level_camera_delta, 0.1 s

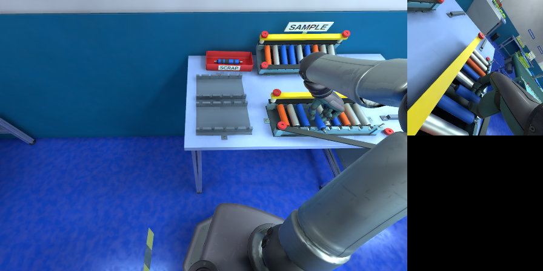R 419 526 410, 0 99 -14, 100 0 1, 18, tips 15 31 124, 24 64 125, 6 64 125, -10 42 56, -22 42 51. Base. Camera 573, 0 85 53, 100 0 0

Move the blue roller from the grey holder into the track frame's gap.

R499500502500500500485t502519494i499489497m500491496r500500500l501500500 B500500500
